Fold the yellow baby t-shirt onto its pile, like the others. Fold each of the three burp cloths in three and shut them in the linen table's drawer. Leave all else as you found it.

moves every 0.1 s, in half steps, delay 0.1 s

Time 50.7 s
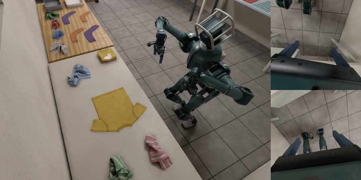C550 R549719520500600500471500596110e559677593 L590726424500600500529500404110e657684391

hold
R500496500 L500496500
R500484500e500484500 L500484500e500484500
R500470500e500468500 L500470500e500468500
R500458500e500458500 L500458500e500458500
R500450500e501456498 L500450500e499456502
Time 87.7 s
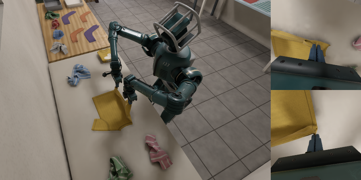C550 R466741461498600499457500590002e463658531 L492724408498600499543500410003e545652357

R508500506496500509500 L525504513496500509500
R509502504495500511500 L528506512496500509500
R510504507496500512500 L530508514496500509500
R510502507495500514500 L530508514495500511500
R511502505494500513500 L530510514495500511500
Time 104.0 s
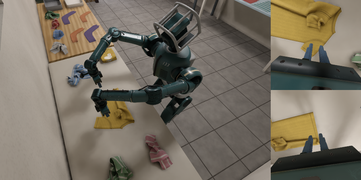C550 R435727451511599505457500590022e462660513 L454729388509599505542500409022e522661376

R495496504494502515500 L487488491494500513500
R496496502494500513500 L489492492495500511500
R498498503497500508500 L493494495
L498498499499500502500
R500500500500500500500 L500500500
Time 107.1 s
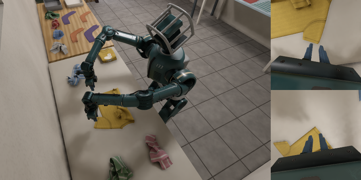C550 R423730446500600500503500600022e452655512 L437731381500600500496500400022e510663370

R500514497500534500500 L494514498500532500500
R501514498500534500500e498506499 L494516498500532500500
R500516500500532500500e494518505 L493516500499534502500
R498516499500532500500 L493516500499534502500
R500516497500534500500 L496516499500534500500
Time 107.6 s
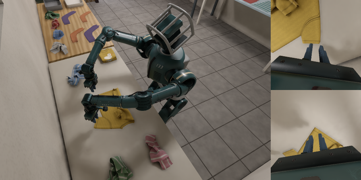C550 R423734445500600501534499594019e452657510 L435734381500600500466500406022e509666371

R502518497499534502500 L497518498500534500500
R501518498499534502500 L497518498500532500500
R500518500500534500500e496512499 L496518499500532500500
R500518500500532500500e493520503 L496518499500532500497
R500518500500532500500 L496520499500532500500
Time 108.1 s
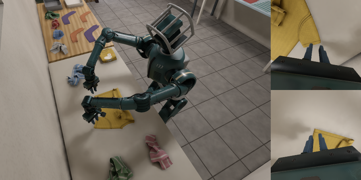C550 R423739444500600500562500579019e451659509 L434739381500600500438500421022e508671371

R500518500500532500500 L497518498500532500500
R500516500500530500500 L497516498500530500500
R500518500500526500500 L498518499500526500500e497506505
R500518500500520500500 L497518500500520500500
R500518500500516500500 L496516499500516500500
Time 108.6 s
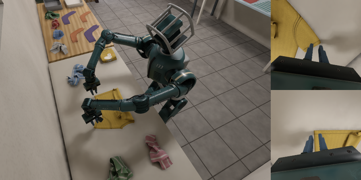C550 R423743444500600500581500558019e450662509 L433744380500600500419500442019e506674372

R500516500500512500500 L497518498500512500500
R500518500500512500500e494518501 L498518499500512500500
R500518500500512500500e495518504 L500518500500510500500
R499518502500510500500e495518504 L498516499500510500500
R498514499500508500500 L498516499500510500500
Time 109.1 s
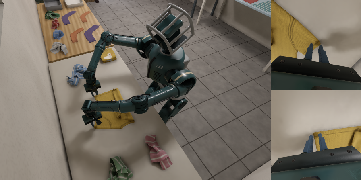C550 R423748445500600501588500547019e449665508 L433749380501600500412500453019e506677373

R500512500500508500500 L500512500500508500500
R500508500 L500508500
L500502500
R500500500
hold
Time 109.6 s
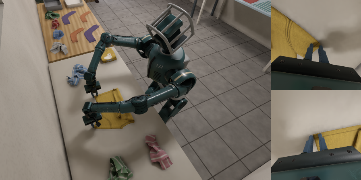C550 R423751445500600500591500542019e449667508 L433752380501600500410501457019e505679373

hold
R502504501 L500504500
R503508502 L501508498
R503510502 L501510498
R504508501 L501510498
R504508501 L500508500
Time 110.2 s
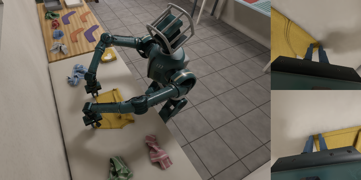C550 R423752445500600500591500543019e449667509 L433753380501600500410500457019e505680373

R502508501500500500497 L500506500
R502508501 L500506500
L500508500
R500508500 L500508500500500500500
hold
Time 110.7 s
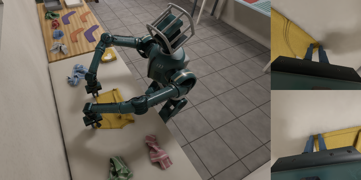C550 R424753445500600500591500543016e449668509 L433754380500600500410500457019e505680373

hold
R500506500500500500503 L500506500
hold
R500508500500500500494 L500506500500500500494
R502506501
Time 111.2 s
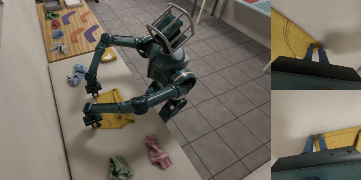C550 R424753445500600500590500543019e449668509 L433754380500600500410500457019e505680373

R502506501500500500494 L502506501500500500492
R502506501 L503506502
R503506502500500500495 L504508501501500498495
hold
R502506501 L503506500
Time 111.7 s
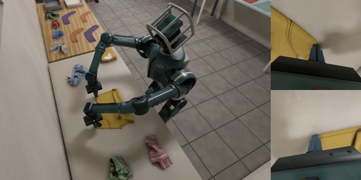C550 R425753445499600500590500543000e449667509 L433754380500600500410500457002e506680373

R503506502 L504508501
L504508501
R503508502 L506506502
R503508502
L503508500
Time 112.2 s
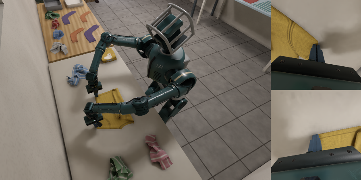C550 R425753445499600500591501542000e449667510 L434754380500600500410500457002e506680372

R503506502
hold
hold
hold
R502508501
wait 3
R500502500
R502500501501502498500
R502498501500504497500
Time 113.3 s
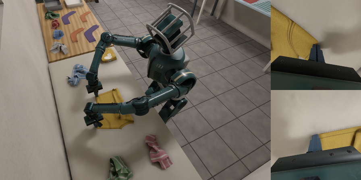C550 R425753446499600500591501542000e449667510 L434754380500600500410500457002e506679372

R500496500500504497523
R498496499501504498500
R500496497500508500500
R501496498500516500500
R500498500500526500500
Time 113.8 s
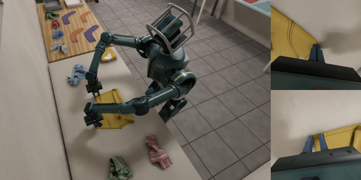C550 R426752446501600500593499537023e449667510 L434754380500600500410500457002e506679372

R498500499500532500500
R497502498500532500500
R497502498500532500500
R498500499500532500500
R497500498500532500500
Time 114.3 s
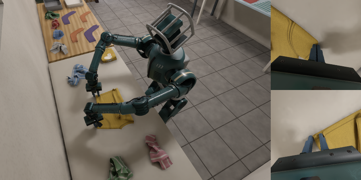C550 R425752445501600500600499508023e449666509 L434754380500600500410500457002e506679372

R497502498500532500500e498510503
R497502498500530500500
R496500499500528500500
R495500497500526500500
R495500497500524500500
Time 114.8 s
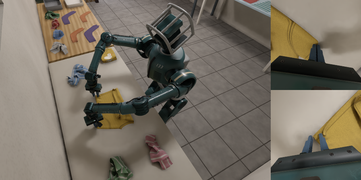C550 R424751445501600500598499480023e449667509 L434754380500600500410500457002e506679372

R497502498500520500500
R498500499500516500500
R498500499500510500500
hold
hold
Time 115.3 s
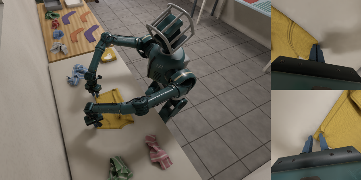C550 R424751444500600499594499466023e449667509 L434754380500600500410500457002e506679372

hold
R502502501
R504506501
R504508501
R504510501
R504510501
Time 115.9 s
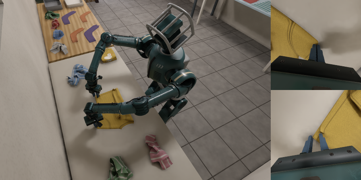C550 R425753445500600499594499466023e449667509 L434754380500600500410500457002e506679372

R503508500
R502510501
R502508501
R502508501501500498500
hold
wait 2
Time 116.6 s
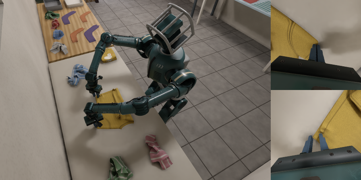C550 R425753445501600499594499466023e449667509 L434754380500600500410500457002e506679372

R502506501500500500493
R503506500
R503506500500500500491
hold
R500508500502500501495
R502508501
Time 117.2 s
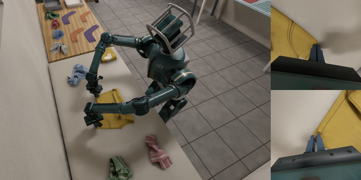C550 R426753444501600499594499466009e449667509 L434754380500600500410500457002e506680372

R503506500
hold
R503508500
R506508499
hold
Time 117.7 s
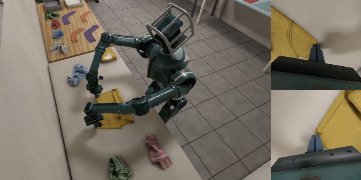C550 R426753444500600499594500466003e449667509 L434754380500600500410500457002e506679372

R503506500
hold
hold
hold
hold
R500508500
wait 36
R502504501500496500500 L506500502
R503502502500492500500 L509492504497500500500
R504498501502488501500 L509484504
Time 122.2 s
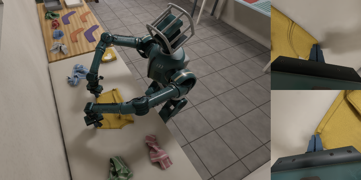C550 R427753444500600499594500467003e449667509 L435754381500600500410500457000e506679371

R504496501502486501500 L509476504499500502500
R503492500500486503500 L513476506500502503500
R502494501500490503500 L511480505
R502496501
R500500500500498500500
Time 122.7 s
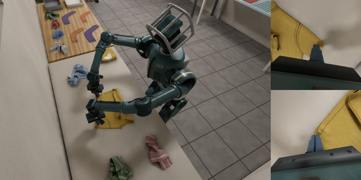C550 R428751444499600500597501477003e449665509 L437748382498600499409498458000e510674367

hold
hold
R500500500 L500500500
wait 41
L494500498500500500533
L489502495
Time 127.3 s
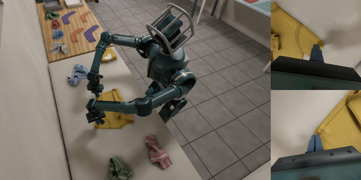C550 R428751445499600500598501478003e449665509 L437748382498600499409498458000e510674367

L486506495501500498500
L486508495
L489508495501500498500
L492508497501500498500
L496510499
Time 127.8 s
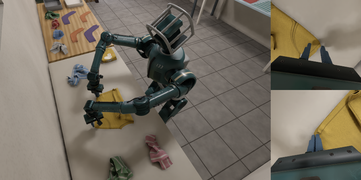C550 R427751445499600500598501478003e449665509 L434749381499600500409499458033e507677370

L498510499
L498508499
L500508500
hold
L500502500
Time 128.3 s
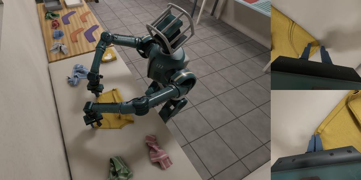C550 R428751445499600500598501478003e449665509 L434752380500600500409500458033e506679371

hold
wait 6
L500502500
L500506500
L500510500
L500512500
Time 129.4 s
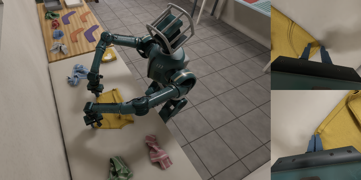C550 R428751445499600500598501478003e449665509 L434753380500600500409500458033e506679371

L500510500
L500508500
L500510500
hold
L500508500
hold
L500508500500500500494
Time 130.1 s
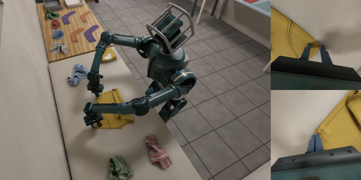C550 R428751445499600500598501478003e449665509 L434754380500600500409500458033e506681372

L502506501
L504506501500500500492
L504508501
L503508500500500500493
L504506501
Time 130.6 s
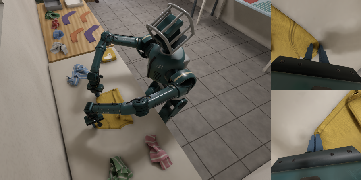C550 R428751445499600500598501478003e449665509 L434754381500600501409500458016e506680371

L504508501499500502495
L504508501
L504508501498500499495
L504508501
L504508501
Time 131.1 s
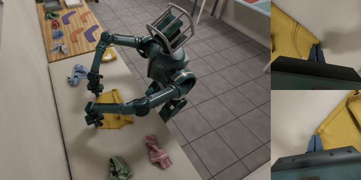C550 R428751445499600500598501478003e449665509 L435754381500600500409500458004e507680370

L506508502
L506508502
L506508502
hold
L504508501
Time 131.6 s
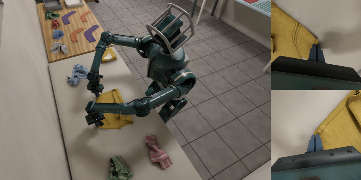C550 R428751445499600500598501478003e449665509 L436754382500600500409500458004e507679370

hold
hold
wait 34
R500498500500496500500 L506500502500500500500
R502496501500492500500 L510494503
R502494501500490503500 L512486504499500502500
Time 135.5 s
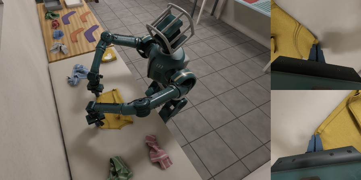C550 R428751445499600500598501480003e449665510 L437754382500600500409500458004e508679369

R502494501500490503500 L511478505
R502496501500488503500 L511476505500498503500
R502496501500486503500 L512476504500498503500
R504494501500486503500 L514476505498500503500
R504492501499486502500 L517478507
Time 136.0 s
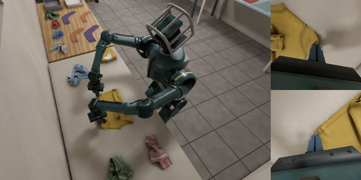C550 R428750445496600500600504491003e449664510 L440748383498600499410497457004e511674365

R503492502500486500500 L519478508499500502500
R503494502500484503500 L519478508499500504500
R505494503500482507500 L520478509498500506500
R505494503499480509500 L522480511497500508500e523470485
R506492502499478509500 L524478512495500511500
